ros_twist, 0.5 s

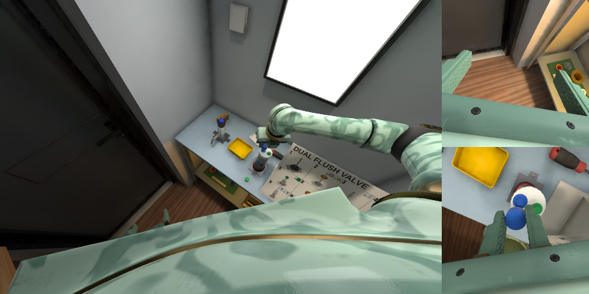R 384 -273 223, 21 -5 -98, -21 -98 1, 26. L 211 241 102, 76 20 -61, 25 -97 -1, 110. Base. Camera 83 -15 749, 53 -11 -84, -21 -98 0

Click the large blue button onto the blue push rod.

right_twist: {linear: {x: 0.000, y: 0.000, z: -0.017}, angular: {x: 0.00, y: 0.01, z: 0.05}}
right_gripper: {position: 0.017}
left_twist: {linear: {x: 0.000, y: 0.000, z: 0.000}, angular: {x: 0.00, y: 0.00, z: 0.00}}
left_gripper: {position: 0.110}
cmd_vel: {linear: {x: 0.000, y: 0.000}, angular: {z: 0.000}}
